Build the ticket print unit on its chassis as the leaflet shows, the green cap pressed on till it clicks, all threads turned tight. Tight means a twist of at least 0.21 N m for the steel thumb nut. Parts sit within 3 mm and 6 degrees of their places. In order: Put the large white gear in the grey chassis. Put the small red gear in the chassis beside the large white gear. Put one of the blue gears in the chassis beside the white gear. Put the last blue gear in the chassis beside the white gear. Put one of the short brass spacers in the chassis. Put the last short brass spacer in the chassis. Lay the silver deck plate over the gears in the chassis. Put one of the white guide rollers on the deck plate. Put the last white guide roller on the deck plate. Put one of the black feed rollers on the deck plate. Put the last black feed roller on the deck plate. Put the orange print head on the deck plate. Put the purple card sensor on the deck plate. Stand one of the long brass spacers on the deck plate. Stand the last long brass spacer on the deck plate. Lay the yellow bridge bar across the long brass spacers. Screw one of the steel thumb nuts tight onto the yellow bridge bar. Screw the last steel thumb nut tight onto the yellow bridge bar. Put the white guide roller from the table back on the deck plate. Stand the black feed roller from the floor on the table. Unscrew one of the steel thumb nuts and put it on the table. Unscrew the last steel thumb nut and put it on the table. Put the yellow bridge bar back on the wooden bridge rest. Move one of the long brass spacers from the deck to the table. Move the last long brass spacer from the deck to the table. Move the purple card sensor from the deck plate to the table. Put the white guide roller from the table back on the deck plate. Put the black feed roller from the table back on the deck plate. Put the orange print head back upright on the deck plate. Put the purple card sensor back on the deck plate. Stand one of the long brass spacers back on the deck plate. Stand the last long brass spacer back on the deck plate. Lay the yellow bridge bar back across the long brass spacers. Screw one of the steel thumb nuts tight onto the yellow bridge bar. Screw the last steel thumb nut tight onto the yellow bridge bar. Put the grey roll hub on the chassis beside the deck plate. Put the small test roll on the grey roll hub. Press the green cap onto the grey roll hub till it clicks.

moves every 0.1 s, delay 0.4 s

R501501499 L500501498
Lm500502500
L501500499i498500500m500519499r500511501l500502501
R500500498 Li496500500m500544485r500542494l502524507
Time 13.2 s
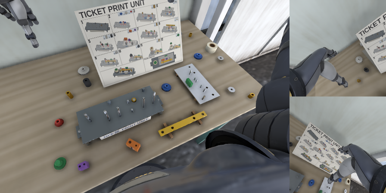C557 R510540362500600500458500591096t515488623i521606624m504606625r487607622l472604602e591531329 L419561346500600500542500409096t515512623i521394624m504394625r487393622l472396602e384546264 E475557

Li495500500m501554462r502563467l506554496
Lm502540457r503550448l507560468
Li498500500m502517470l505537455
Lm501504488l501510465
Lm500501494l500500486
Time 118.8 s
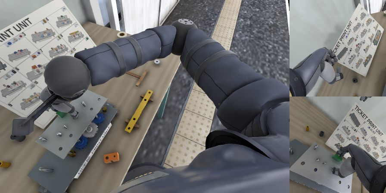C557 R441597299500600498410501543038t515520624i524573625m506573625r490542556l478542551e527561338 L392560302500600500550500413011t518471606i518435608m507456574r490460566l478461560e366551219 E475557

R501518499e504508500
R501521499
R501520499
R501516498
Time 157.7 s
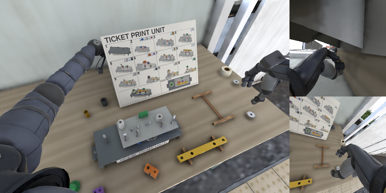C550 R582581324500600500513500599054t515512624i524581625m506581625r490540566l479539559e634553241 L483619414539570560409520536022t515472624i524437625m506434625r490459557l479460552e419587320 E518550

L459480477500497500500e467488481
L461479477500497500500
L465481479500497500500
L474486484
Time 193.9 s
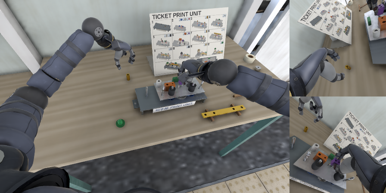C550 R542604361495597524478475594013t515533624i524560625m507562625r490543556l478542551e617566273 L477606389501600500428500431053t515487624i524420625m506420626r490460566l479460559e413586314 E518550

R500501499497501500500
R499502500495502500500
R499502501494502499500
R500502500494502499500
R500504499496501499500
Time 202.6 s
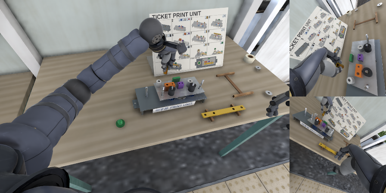C550 R594584302500600500482500598026t515526625i523567626m506568625r490540566l478539560e641551205 L527598373500600500438500422009t515464624i524442625m505439625r490458556l478458551e448587325 E518550

L540496485501499500500
L528503489
L517509493500499499500
L507508497
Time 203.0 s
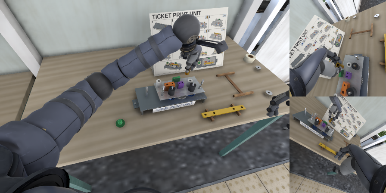C550 R594584302500600500482500598026t515526625i523567626m506568625r490540566l478539560e641551205 L546593366500600500443500418008t515464624i524442625m505439625r490457556l478458551e468581325 E518550

L503503498
hold
hold
L502502495501501500500
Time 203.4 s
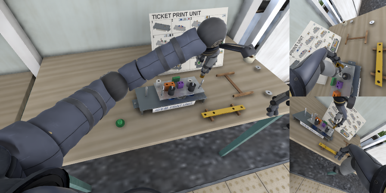C550 R594584302500600500482500598026t515526625i523567626m506568625r490540566l478539560e640551206 L561592361500600501444500417008t515464624i524442625m505439625r490457556l478458551e479579323 E518550

L503504493502501500500
L503505495
L502505498
L501508499
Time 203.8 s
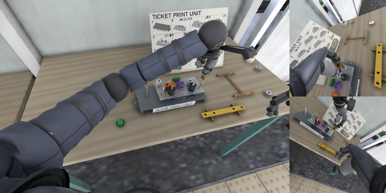C550 R594584302500600500482500598026t515526625i523567626m506568625r490540566l478539560e641551205 L562594361501600500445501417008t515464624i524442625m505439625r490457556l478458551e479579323 E518550

L500511498
L500516498
L501521499
L501523499
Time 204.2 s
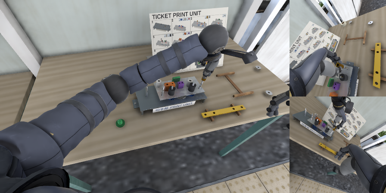C550 R594584302500600500482500598026t515526625i523567626m506568625r490540566l478539560e641551205 L563595359501600502444502417008t515464624i524442625m505439625r490457556l478458551e479581322 E518550

L501521498
L501516498
L501511498
L500505499
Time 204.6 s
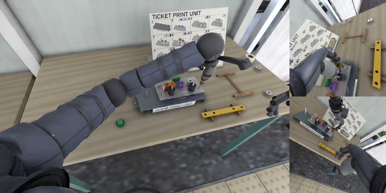C550 R594584302500600500482500598026t515526625i523567626m506568625r490540566l478539560e641551205 L563602359501600502444502417008t515464624i524442625m505439625r490457556l478458551e478584321 E518550

L500502499
hold
Li498506498m501506497
Lt501492498i499505499m500505498
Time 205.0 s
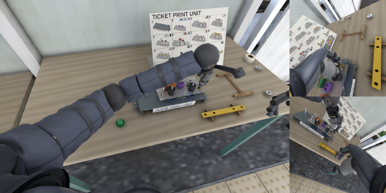C550 R594584302500600500482500598026t515526625i523567626m506568625r490540566l478539560e641551205 L563609359501600502444502417008t515464624i524442625m505439625r490457556l478458551e477588320 E518550

L501500498t500497499i500502499m500502499
Lt500501500i500499500m499499500
L501500498t500502500i500498500m500498500
Lt500503500i500497500m500497500
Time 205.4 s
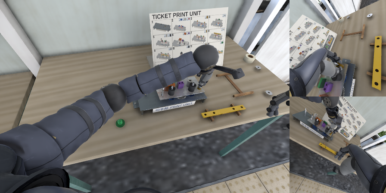C550 R594584302500600500482500598026t515526625i523567626m506568625r490540566l478539560e641551205 L563609360501600502444502417009t515464624i524442625m506439625r490457556l478458551e477588320 E518550

Lt500504500i500496500m500496500
Lt500506500i500494500m500495500r500500503l501502502
Li499496500m501497500r500501504l501503503
Lm501500500r500502507l500502505
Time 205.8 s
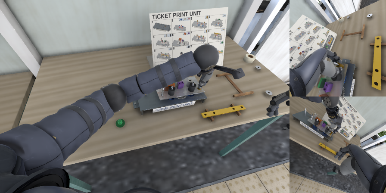C550 R594584302500600500482500598026t515526625i523567626m506568625r490540566l478539560e641551205 L563609359501600502444502417013t514466624i525440626m505437625r490457556l478458551e477588320 E518550

L501499499r500501504
L501492499r500499504l500500502
L500482498t501500500r500500502l501500502
L496470496500501500500r500500502e491486510
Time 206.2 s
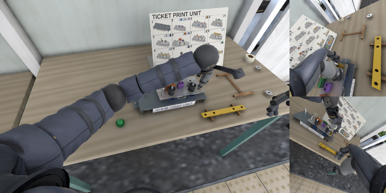C550 R594584302500600500482500598026t515526625i523567626m506568625r490540566l478539560e641551205 L563609359501600502444502417023t514472624i524435625m506432625r490458559l479461554e477588320 E518550

L491462494500502500500l501500502e487483512
L483460491500505500500r500501501l500500502
L475462487500508500500r500501501e471485514
L468466483500509500500r500501501e457478518
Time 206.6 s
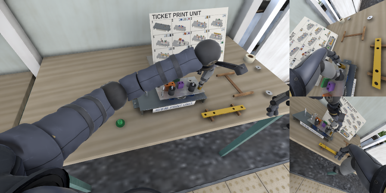C550 R594584302500600500482500598026t515526625i523567626m506568625r490540566l478539560e641551205 L563603359501600502444502417023t515472624i524435625m506434625r490459564l479461557e477586320 E518550

L464470481499509501500e452477517
L462474480499510501500e455486511
L462476479499510501500e457493506
L462477479499510501500e459496503
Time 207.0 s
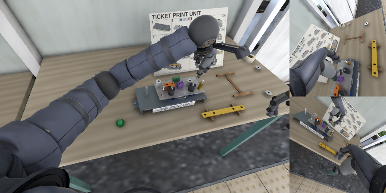C550 R594584302500600500482500598026t515526625i523567626m506568625r490540566l478539560e640551205 L556589356501600502438502421023t515472624i524435625m506434625r490459565l479461559e472579325 E518550

L462477479499509501500e461497501
L463480480499507501500e459495500
L466486482499505501500e456490499
L476496487e462495497
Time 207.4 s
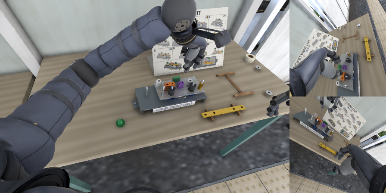C550 R594584302500600500482500598026t515526625i523567626m506568625r490540566l478539560e641551205 L538575347501600501427502432023t515472624i524435625m506434625r490460566l478461559e457572330 E518550

L487504491
L496505495
hold
hold
